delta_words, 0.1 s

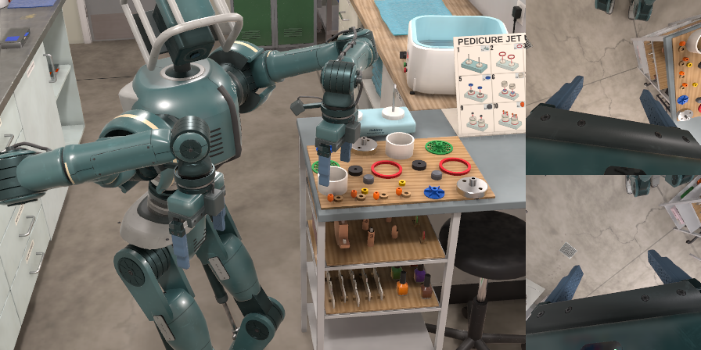R -137 749 979, 0 100 0, 46 0 89, 110. L 123 767 1244, -3 100 2, 49 0 87, 96. Base. Camera 1040, -2 53 85, 100 4 0

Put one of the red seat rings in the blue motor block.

R right 0 L right 21 down 12 away 49 tipaway 1 cw 2 tipleft 2 close 2 B500500500
